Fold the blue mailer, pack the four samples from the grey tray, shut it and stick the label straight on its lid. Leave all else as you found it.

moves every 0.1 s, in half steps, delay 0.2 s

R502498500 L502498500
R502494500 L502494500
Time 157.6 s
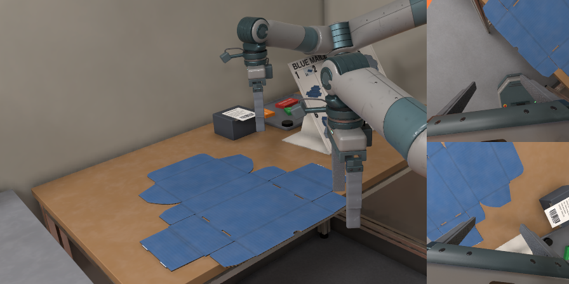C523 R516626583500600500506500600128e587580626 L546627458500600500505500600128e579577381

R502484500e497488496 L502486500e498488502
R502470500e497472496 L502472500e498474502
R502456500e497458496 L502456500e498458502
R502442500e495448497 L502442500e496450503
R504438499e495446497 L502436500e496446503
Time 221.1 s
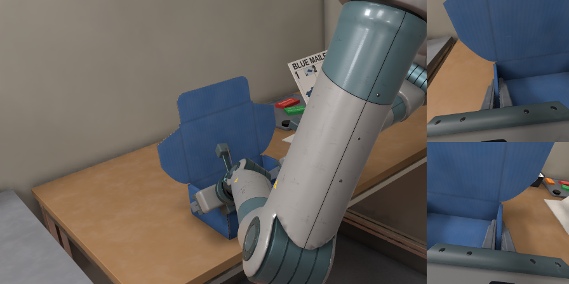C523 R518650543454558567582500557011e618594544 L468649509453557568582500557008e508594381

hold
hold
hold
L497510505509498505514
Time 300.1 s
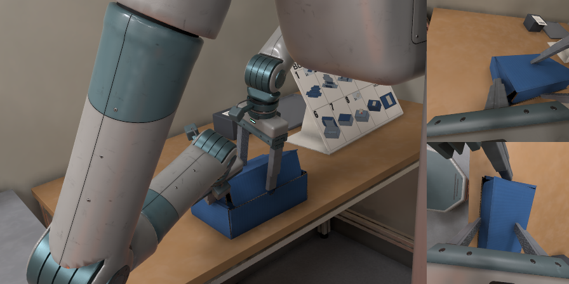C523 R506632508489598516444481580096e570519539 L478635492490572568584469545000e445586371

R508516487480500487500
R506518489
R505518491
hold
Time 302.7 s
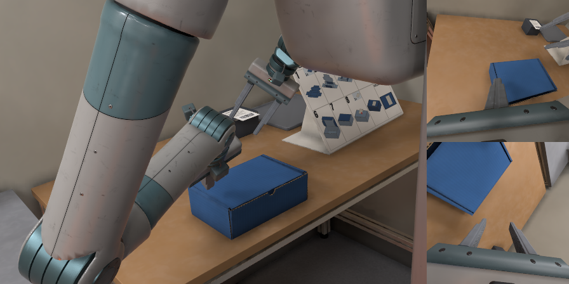C523 R502614556445579529426439526058e605509544 L478625492490573567584470545000e442584374

R495492646528540551500e543652433 L517460536476554518500
R509496642529552546493e517658425 L520456540472560518500
R521500632530560542500e489652423 L522454541470564518500
R530504621532564538492e462646421 L522454541468564519500
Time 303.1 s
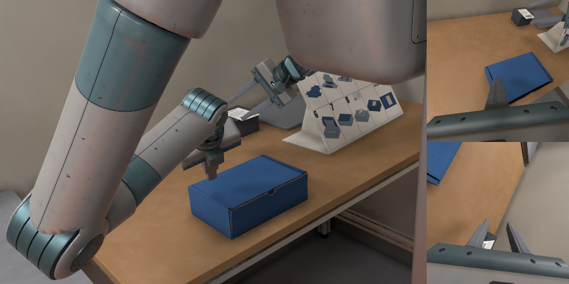C523 R500612586432551553454414524043e618536533 L481620498499580560596483524000e433578389

R536508610533566536500e434632423 L524452541469566521500
R541508603535568531493e405612431 L524452541469566521500
R545512601532562526500 L524452541469566521500
R547512602527552518500 L524452541469564521500
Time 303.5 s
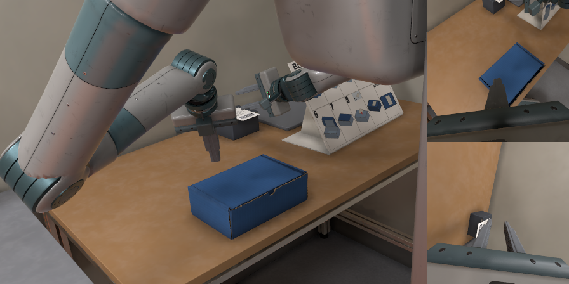C523 R506613607449526582481404519028e610557521 L485613505508590542599497487000e425565412

R538508577518534512500 L524452541469564521500
R522504541 L524452541471564520500
L524452539470564518500
L526452539470564518500
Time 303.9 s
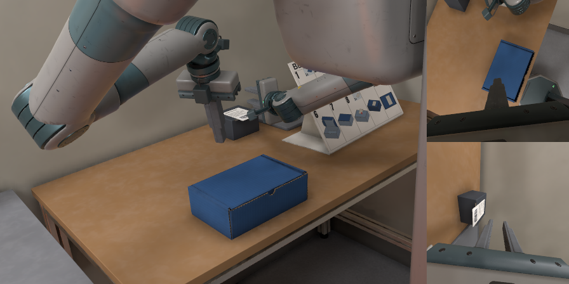C523 R512615621468512594492401510028e597564517 L488606512509597524589503455000e426554429

L527446545472556518500
L528442551478548515500
L522454541485532510500
hold
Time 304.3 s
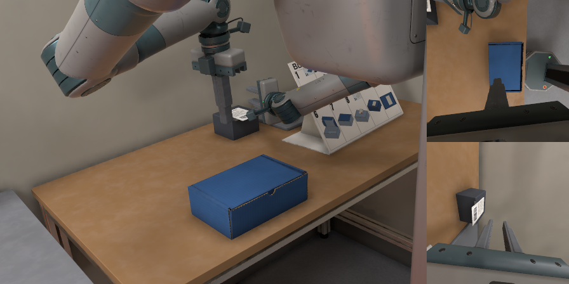C523 R513615621469511594493401509028e595564517 L493598519503600504567501426000e434540450

L503490504
hold
hold
hold
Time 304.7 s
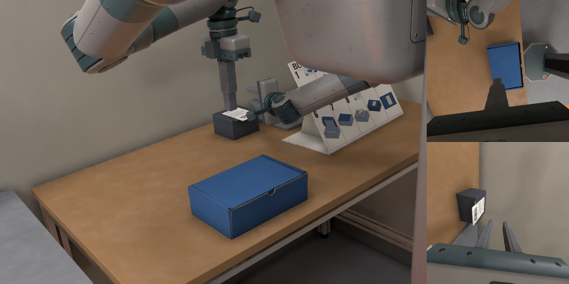C523 R513615621469511594493401510028e595564517 L495593524500600499559499419000e441533459

L502500498
hold
L502502498
hold
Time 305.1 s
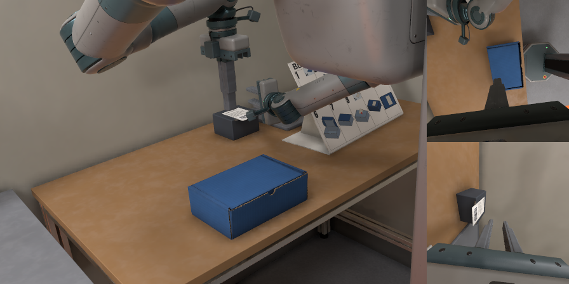C523 R513616621469511594493401510028e595564517 L495593524500600499559499419000e441533459

hold
hold
hold
R500504498e490506501 L499504496e500506502
R499518496e490520501 L499518496e500520502
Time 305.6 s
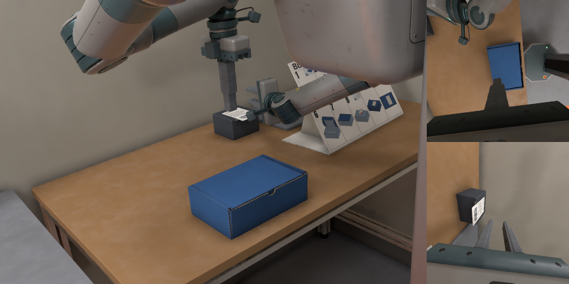C523 R513615621469511594493401510028e595564517 L495594524500600499559499419000e441533459

R499538496e490538499 L499538496e500538502
R499554496e486552498 L500556498e502552500
R500562498e483556496 L498564498e504558499
R500558498e486556498 L500560498e504558499
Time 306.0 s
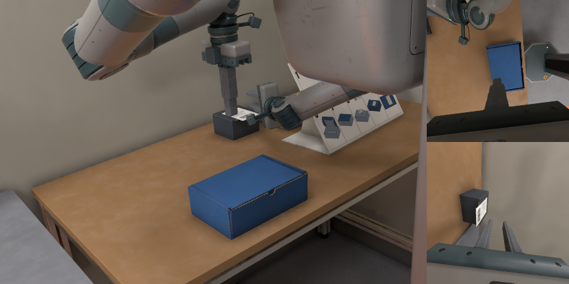C523 R513621621469511594493401510028e594570517 L495599524500600499559499419000e441539459

R500552498e490554499 L499554496e502556500
R499548496e492554499 L499550496e502554502
R499542496e496552501 L499544496e500550502
R502530498e501542504 L500532498e501540504
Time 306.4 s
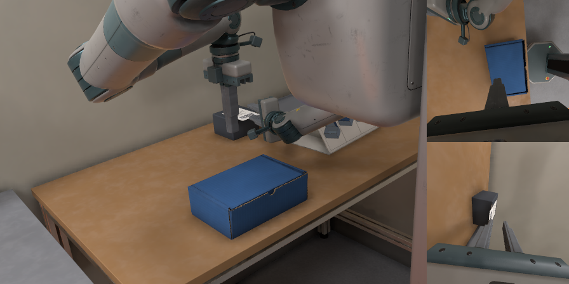C523 R512632621469511594493401510028e594579516 L495610524500600499559499419000e441549458

hold
L500502498
hold
hold
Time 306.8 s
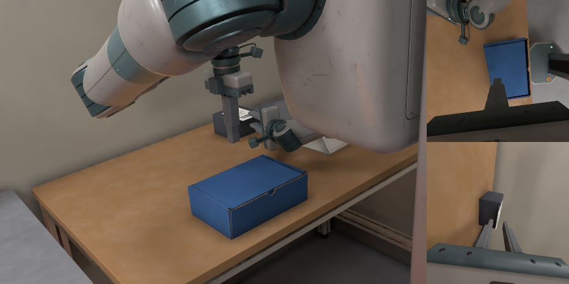C523 R513636621469511594493401510028e595585517 L495614524500600499559499419000e441554459

hold
R497498496
R494498503
R488500518
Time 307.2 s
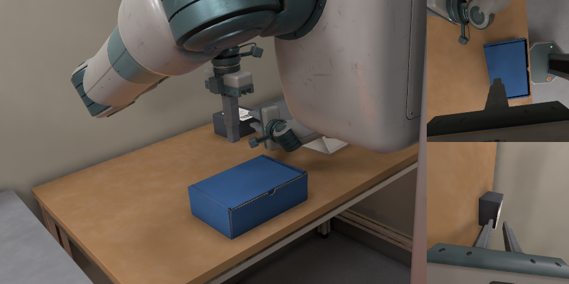C523 R513636621469511594493401510028e595585517 L495614524500600499559499419000e441554459

R486502530
R487502534
R488502530
R490502528
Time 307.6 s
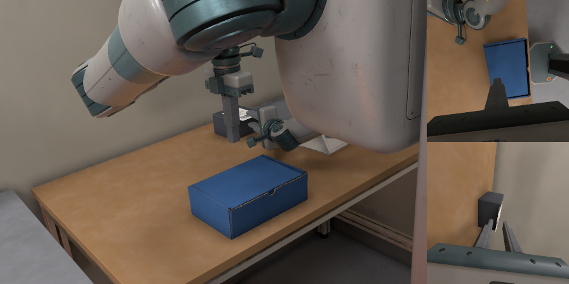C523 R511637626469511594493401509028e589584517 L495614524500600499559499419000e441554459

R491500522
hold
R498498502
hold
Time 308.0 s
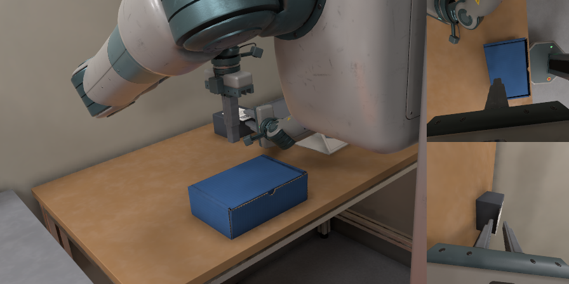C523 R509638630469511594493401509028e583583518 L495614524500600499559499419000e441554459

hold
hold
R499494496500500500472
hold
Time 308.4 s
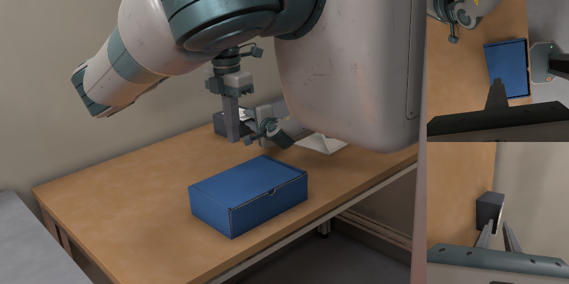C523 R509638631469511594493401510028e582582518 L495614524500600499559499419000e441554459

hold
hold
hold
hold
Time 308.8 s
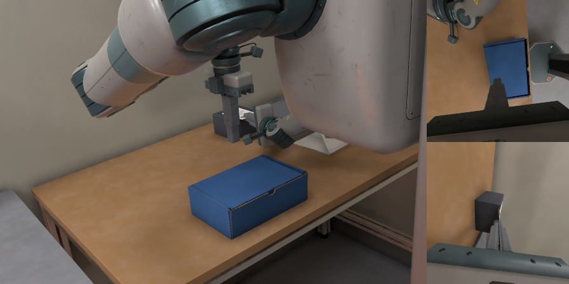C523 R509637631469511594493401509000e582582518 L495614524500600500559499419000e441554459

R501496496
R503482493
R505470491
R506458489
R506456487
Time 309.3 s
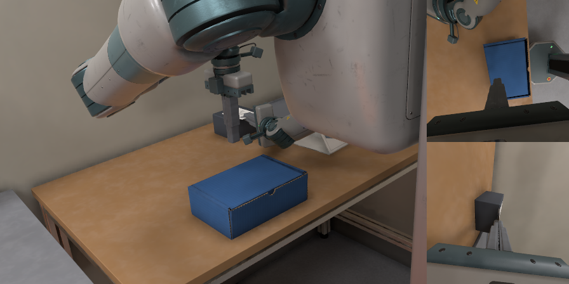C523 R509637631469511594493401510000e583582518 L495614524501600499559499419000e441554459

R504456489500500500500
R504452489502500502500
R506446489507500505500
R506448489509500507500
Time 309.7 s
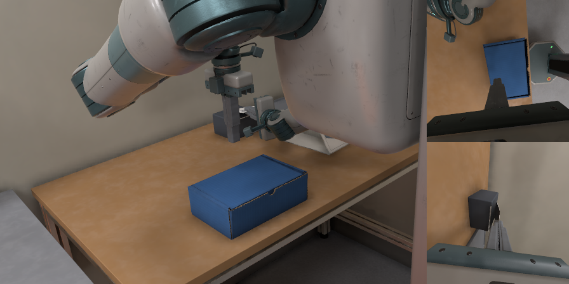C523 R510629629469512594493401510000e592581520 L495614524500600500559499419000e441554459

R504464489
R501480494
hold
hold
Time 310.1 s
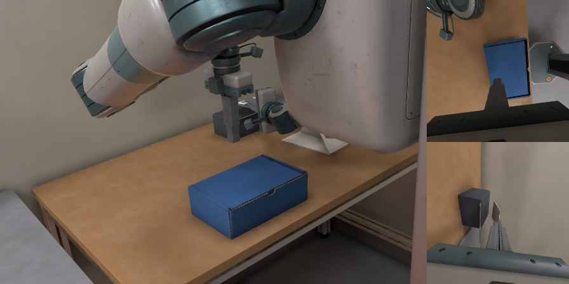C523 R511622628469508595496400507000e596580521 L495614524500600499559499419000e441554459

hold
hold
hold
R499496496
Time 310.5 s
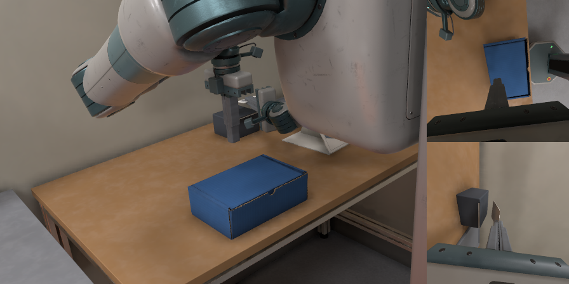C523 R511622628469507595496400506000e596580521 L495614524500600499559499419000e441554459

hold
hold
R506490457e526504496
R514484417e557510490
R521480384e578514480
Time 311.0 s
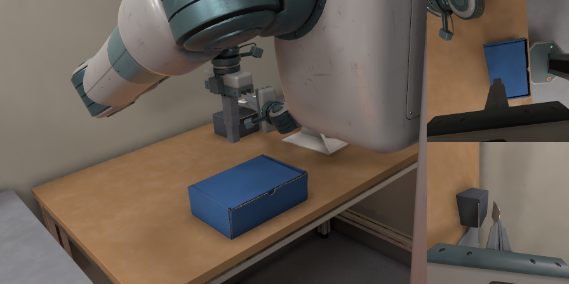C523 R511622628469507595496400506000e596580521 L495614524500600499559499419000e441554459

R525478379e573516477
R523478379e563516475
R523478379e557516473
R521478380e550516470
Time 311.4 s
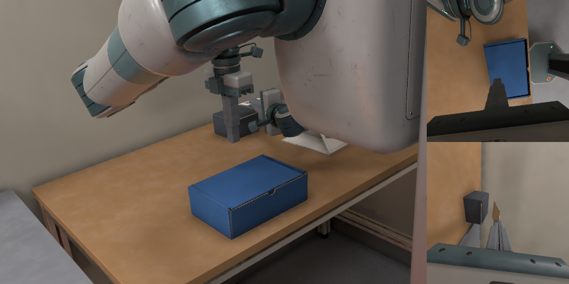C523 R514619612469508595496400507000e608582518 L495614524500600499559499419000e441554459

R523478379e546516469
R523478379e540518468
R521480378e534520469
R517480378e526522468
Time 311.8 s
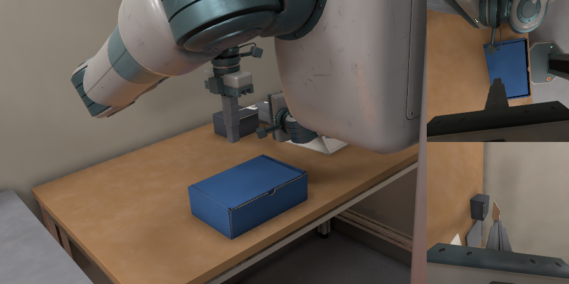C523 R518616591469508595495400507000e618585513 L495614524501600499559499419000e441554459

R513482379e517526465
R506484378e506530461
R500488377e496536458
R492490376e485540456
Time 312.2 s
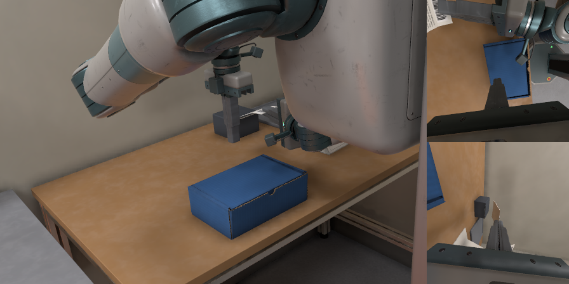C523 R521613568469508595495400507000e625589506 L495614524501600499559499419000e441554459

R484494377e477544453
R478502378e466548448
R472508381e459550443
R466516382e453550440
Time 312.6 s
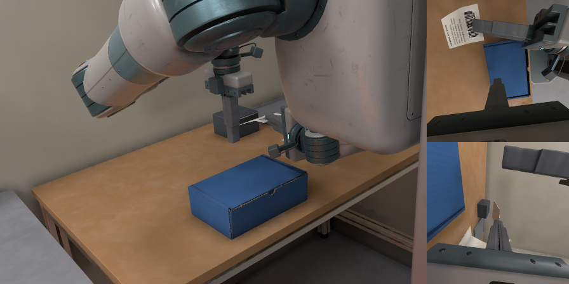C523 R520612550469508595496400507000e623594500 L495614524500600499559499419000e441554459

R463522384e448548435
R459526387e444546433
R457532389e441544432
R456538393e441542430
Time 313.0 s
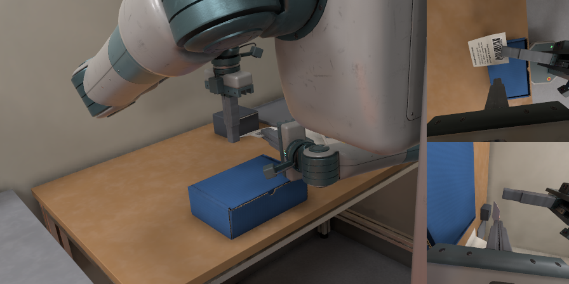C523 R514615527469507595496400506000e614605487 L495614524500600499559499419000e441554459

R459544401e445536431
R472532431e462522451
R487516464e480510477
hold
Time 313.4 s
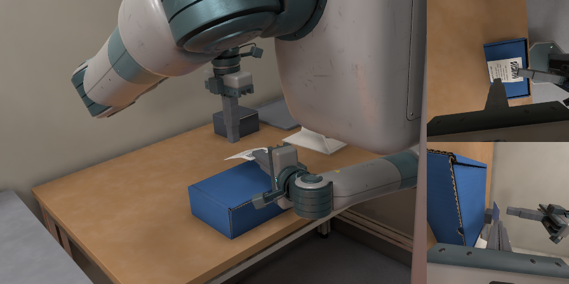C523 R506622509469507595496400506000e605611475 L495614524500600499559499419000e441554459

hold
hold
hold
hold
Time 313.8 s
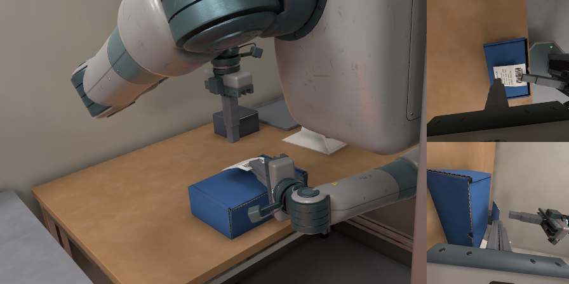C523 R505623507469507595496400506000e604612474 L495614524501600499559499419000e441554459

R500500498
hold
R502500500
hold
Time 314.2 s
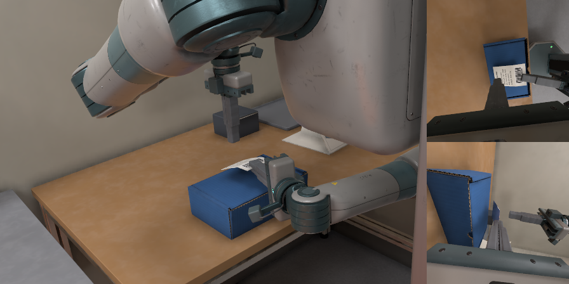C523 R505623507469507595496400506000e604612474 L495614524501600499559499419000e441554459

hold
hold
R500508498 L499520496
R500518498 L497542496502500502500
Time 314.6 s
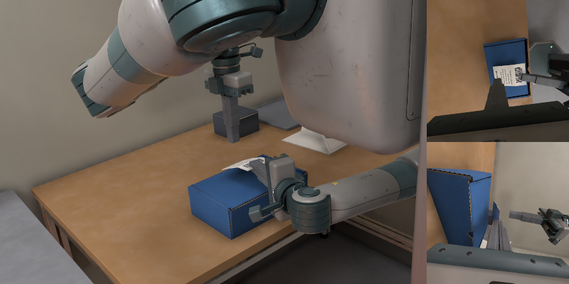C523 R506623507469507595496400506000e605612475 L495614524501600499559499419000e441554459

R500530498495502495500 L497560496
R501536496489500492500 L496560499502498502500
R501536496482500486500 L498540498
R503534493482500486500 L498526498
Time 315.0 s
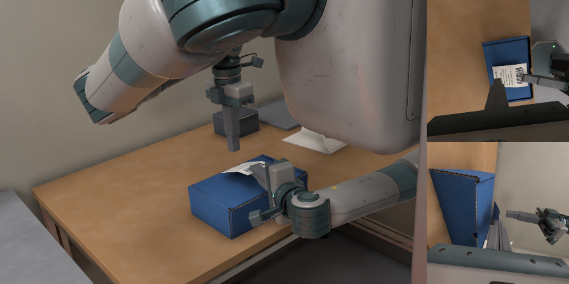C523 R505628507470510595494401509000e604612473 L495622524500600500559500419000e442558457

R503522495 L500536498
L500562498
R500502498498500498500 L502570498
R500498498500500500514 L502554498
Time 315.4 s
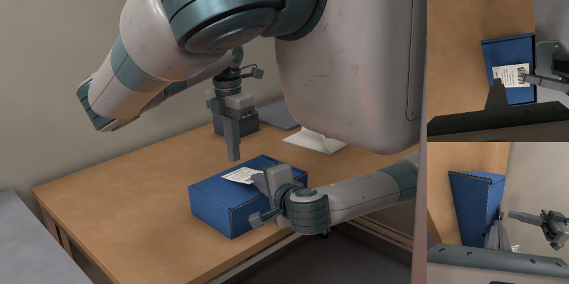C523 R506632507471519594488402516000e605612472 L494628524500600500559500420000e443560456

R500494498500500500509 L500528498
R500494498
R500494498
R501496496
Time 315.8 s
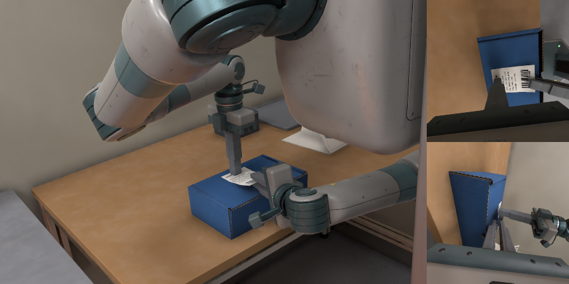C523 R506632507471520594488402517008e605612472 L494636524500600501560501420000e445564455

R507492479e502502498
R514490458e504504485
R520486441
R520482432500500500508e513512454 L500502498
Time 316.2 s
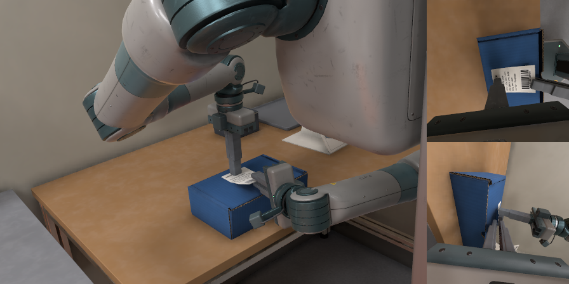C523 R507631504471520594488402517008e605612472 L494636524500600501559501420000e445564455

R522472428e519514437 L500482498
R523460424500500500506e524516418 L503460493
R525450422e525514411 L513452480
R527446419502500500507e528512401 L528460459500500500517
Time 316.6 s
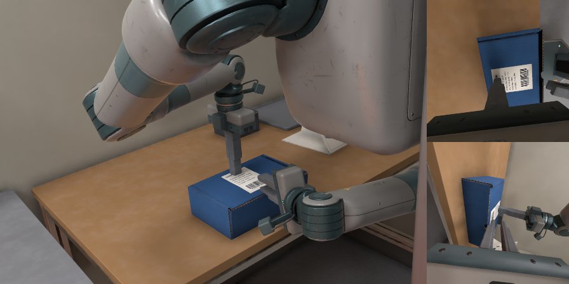C523 R510627492470520593487402517023e608615462 L494634524500600500560501420000e444563455

R525444420e521508412 L539478446
R524448426 L540492444500500500521
R517464449 L537512448
R508482475 L530528457
